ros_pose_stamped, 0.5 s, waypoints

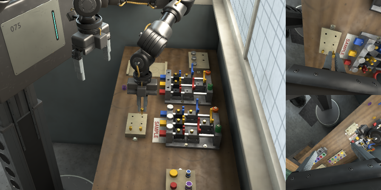R 312 42 406, 0 0 -100, 0 100 0, 110. L 349 246 105, 6 -12 -99, 88 48 0, 11. Base. Camera 875 -576 964, -42 65 -63, 84 54 0
right_pose: {position: {x: 0.3121, y: 0.0419, z: 0.4055}, orientation: {x: -0.001, y: 1.000, z: 0.001, w: 0.001}}
right_gripper: {position: 0.1100}
left_pose: {position: {x: 0.3494, y: 0.2459, z: 0.1050}, orientation: {x: 0.509, y: 0.858, z: -0.037, w: 0.060}}
left_gripper: {position: 0.0106}
base: {forward: 0.0000, left: 0.0000, turn_left: 0.000}

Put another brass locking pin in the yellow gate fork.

right_pose: {position: {x: 0.3117, y: 0.0420, z: 0.4057}, orientation: {x: -0.001, y: 1.000, z: 0.001, w: 0.001}}
left_pose: {position: {x: 0.3771, y: 0.3393, z: 0.1639}, orientation: {x: 0.305, y: 0.951, z: -0.021, w: 0.047}}
left_gripper: {position: 0.0000}
